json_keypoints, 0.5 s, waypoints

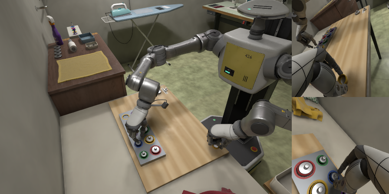R 790 6 69, 0 0 -100, 97 26 0, 9, tips 16 33 134, 17 68 136, 7 47 75, -11 45 67. L 532 225 55, 1 0 -100, -49 87 0, 13, tips 15 -30 134, 17 -71 135, 7 -47 75, -11 -44 67. Base. Camera 1003 483 713, -38 -68 -62, -84 53 -7
{"right": {"points": [789.7, 6.4, 189.2, 776.3, 2.4, 69.1, 804.2, 9.8, 69.2], "thumb": [15.6, 32.7, 134.2], "index": [16.7, 68.3, 135.6], "middle": [7.0, 47.2, 75.0], "ring": [-10.8, 45.0, 67.1]}, "left": {"points": [531.1, 225.2, 174.8, 523.8, 239.3, 54.8, 540.0, 210.9, 54.9], "thumb": [15.2, -29.8, 133.7], "index": [17.1, -70.5, 134.9], "middle": [7.0, -46.9, 75.0], "ring": [-10.6, -43.7, 67.2]}, "base": [0.0, 0.0, 0.000]}

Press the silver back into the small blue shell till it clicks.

{"right": {"points": [782.8, -0.4, 166.1, 769.1, -4.3, 46.1, 796.9, 3.1, 46.1], "thumb": [15.2, 32.5, 134.1], "index": [16.7, 69.0, 135.5], "middle": [7.1, 47.2, 78.5], "ring": [-10.8, 43.0, 71.1]}, "left": {"points": [543.2, 203.1, 199.2, 538.4, 212.4, 79.2, 548.7, 195.2, 79.1], "thumb": [16.2, -40.2, 131.0], "index": [18.4, -60.4, 132.1], "middle": [7.1, -47.0, 69.2], "ring": [-10.6, -45.0, 61.3]}, "base": [0.0, -0.1, 0.000]}
